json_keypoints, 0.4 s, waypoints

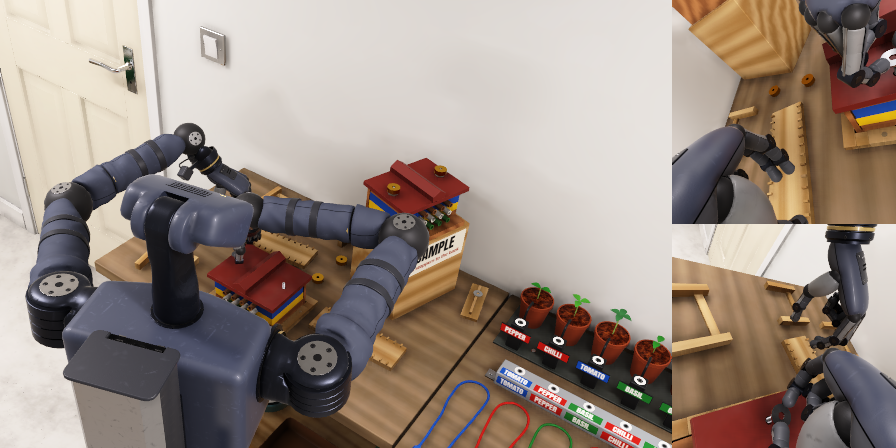R 479 72 107, -2 0 -100, 90 43 -2, 7, tips 18 31 107, 18 62 108, 7 45 64, -10 42 57, -22 41 52. L 627 141 93, 0 0 -100, -14 99 0, 40, tips 15 -20 124, 24 -74 125, 6 -75 125, -10 -40 66, -22 -39 59. Base. Camera -672 -394 1153, 78 17 -61, 26 -96 7
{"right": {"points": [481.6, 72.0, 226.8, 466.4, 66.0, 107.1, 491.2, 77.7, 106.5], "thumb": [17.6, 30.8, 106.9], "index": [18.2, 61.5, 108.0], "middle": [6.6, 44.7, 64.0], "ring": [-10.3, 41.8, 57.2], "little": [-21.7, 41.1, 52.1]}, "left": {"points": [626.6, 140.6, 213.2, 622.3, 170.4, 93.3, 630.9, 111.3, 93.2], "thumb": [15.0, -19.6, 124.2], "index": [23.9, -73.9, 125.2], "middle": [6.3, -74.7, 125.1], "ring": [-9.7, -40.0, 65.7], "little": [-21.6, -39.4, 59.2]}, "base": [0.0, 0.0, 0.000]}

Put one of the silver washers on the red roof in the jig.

{"right": {"points": [480.7, 71.9, 216.4, 468.8, 67.5, 96.7, 486.9, 76.1, 96.2], "thumb": [17.6, 34.4, 105.2], "index": [18.7, 58.5, 106.0], "middle": [6.6, 44.8, 64.0], "ring": [-10.5, 42.0, 57.1], "little": [-21.4, 41.1, 52.0]}, "left": {"points": [626.6, 140.3, 213.3, 622.3, 170.3, 93.3, 630.9, 110.8, 93.2], "thumb": [15.2, -19.3, 124.2], "index": [23.9, -73.4, 125.2], "middle": [6.7, -74.6, 125.2], "ring": [-9.7, -39.9, 65.7], "little": [-21.4, -39.3, 59.0]}}
